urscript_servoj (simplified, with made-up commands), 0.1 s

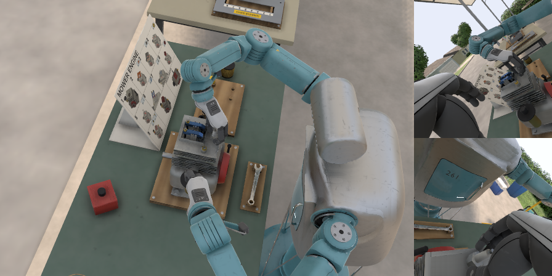R joints 116 29 -83 86 135 -91 -70, 459 -81 1017, 0 0 -100, -68 73 0, 27, tips 15 26 124, 22 68 125, 4 68 126. L joints 106 65 -53 105 123 -73 -20, 479 211 1127, 13 -32 -94, -35 87 -34, 82, tips 15 2 125, 21 -96 126, 4 -96 125. Torso joints 186. Base. Camera 459 779 2169, 1 -59 -81, -99 -14 9
right: servoj([2.0258, 0.5109, -1.4529, 1.5033, 2.3635, -1.5928, -1.2147])
right: rq_move(182)
right: set_thumb([0.015, 0.026, 0.124])
right: set_index([0.022, 0.068, 0.125])
right: set_middle([0.004, 0.068, 0.126])
left: servoj([1.8450, 1.1313, -0.9279, 1.8318, 2.1459, -1.2743, -0.3442])
left: rq_move(36)
left: set_thumb([0.015, 0.002, 0.125])
left: set_index([0.021, -0.096, 0.126])
left: set_middle([0.004, -0.096, 0.125])
set_torso([0.186])
set_base([0.000, 0.000, 0.0000])

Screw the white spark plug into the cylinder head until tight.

right: servoj([2.0184, 0.5073, -1.4531, 1.5004, 2.3593, -1.5991, -1.2296])
right: set_thumb([0.015, 0.025, 0.124])
left: servoj([1.8443, 1.1318, -0.9278, 1.8317, 2.1466, -1.2739, -0.3451])
